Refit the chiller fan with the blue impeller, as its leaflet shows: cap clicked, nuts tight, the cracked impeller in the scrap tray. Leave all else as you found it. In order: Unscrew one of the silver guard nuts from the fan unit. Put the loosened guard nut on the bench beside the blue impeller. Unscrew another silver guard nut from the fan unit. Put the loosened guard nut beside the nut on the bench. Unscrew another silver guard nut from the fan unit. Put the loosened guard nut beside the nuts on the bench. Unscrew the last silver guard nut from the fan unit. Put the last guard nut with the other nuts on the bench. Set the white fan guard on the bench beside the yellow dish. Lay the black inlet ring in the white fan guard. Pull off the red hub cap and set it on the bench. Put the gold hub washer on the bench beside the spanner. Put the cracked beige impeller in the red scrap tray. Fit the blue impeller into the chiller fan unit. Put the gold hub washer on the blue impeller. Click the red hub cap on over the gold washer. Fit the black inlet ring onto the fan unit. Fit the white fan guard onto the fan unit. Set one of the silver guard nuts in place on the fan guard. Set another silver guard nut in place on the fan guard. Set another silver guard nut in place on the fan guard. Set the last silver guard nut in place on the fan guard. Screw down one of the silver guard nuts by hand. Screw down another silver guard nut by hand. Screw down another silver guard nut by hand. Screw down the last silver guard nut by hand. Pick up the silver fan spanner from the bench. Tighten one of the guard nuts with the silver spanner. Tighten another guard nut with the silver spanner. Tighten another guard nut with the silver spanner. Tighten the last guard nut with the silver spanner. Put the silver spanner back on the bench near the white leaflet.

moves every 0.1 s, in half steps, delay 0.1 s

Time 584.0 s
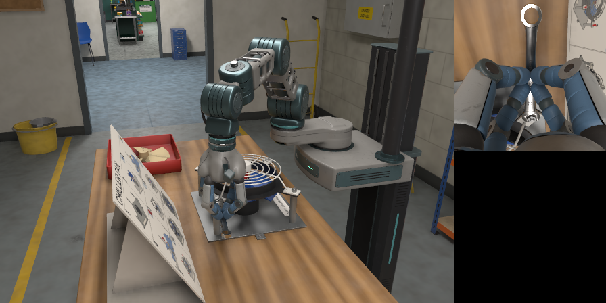C522 R495623450498600499418499557007t500487655i514500655m500513656r486500656e526546515

R513498487500488500500
hold
R499498501
R499502501
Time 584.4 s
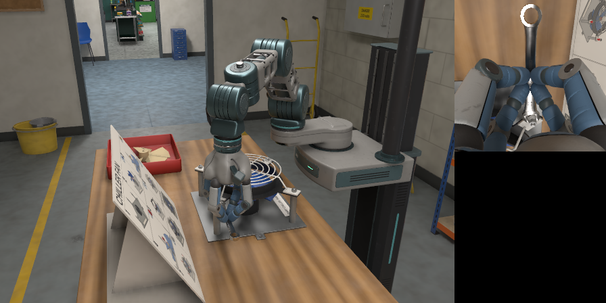C522 R497622448498600499415499553007t500487655i514500655m500514656r486500656e527546514

R499504501
hold
hold
hold
R501472501500494500500
